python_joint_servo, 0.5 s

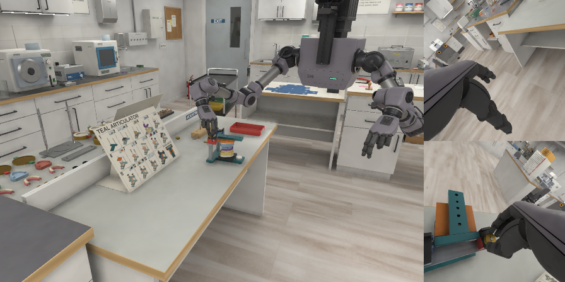R joints 44 20 70 53 -102 -63, 611 -333 165, 1 1 -100, 37 93 1, 18, tips 14 29 124, 22 62 125, 5 63 125, -11 40 66, -27 37 60. L joints 7 41 129 40 -89 16, 470 360 214, 0 0 -100, -98 18 0, 96, tips 15 10 124, 26 -103 125, 5 -104 125, -11 -40 66, -27 -37 59. Torso joints 733. Base. Camera 1635 517 650, -72 -59 -37, -64 77 0
right.servo_j([0.773, 0.350, 1.230, 0.924, -1.779, -1.104])
right.gripper.move(0.018)
right.move_thumb(0.014, 0.029, 0.124)
right.move_index(0.022, 0.062, 0.125)
right.move_middle(0.005, 0.063, 0.125)
right.move_ring(-0.011, 0.040, 0.066)
right.move_little(-0.027, 0.037, 0.060)
left.servo_j([0.123, 0.707, 2.244, 0.697, -1.550, 0.277])
left.gripper.move(0.096)
left.move_thumb(0.015, 0.010, 0.124)
left.move_index(0.026, -0.103, 0.125)
left.move_middle(0.005, -0.104, 0.125)
left.move_ring(-0.011, -0.040, 0.066)
left.move_little(-0.027, -0.037, 0.059)
torso.move(0.733)
base.move(0.000, 0.000, 0.000)

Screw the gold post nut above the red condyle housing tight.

right.servo_j([0.501, 0.216, 1.656, 0.295, -1.494, -0.092])
right.gripper.move(0.000)
right.move_thumb(0.015, 0.037, 0.123)
right.move_index(0.022, 0.059, 0.124)
right.move_middle(0.005, 0.060, 0.124)
right.move_ring(-0.011, 0.041, 0.062)
right.move_little(-0.027, 0.038, 0.056)
left.move_middle(0.005, -0.105, 0.125)
left.move_little(-0.027, -0.038, 0.059)
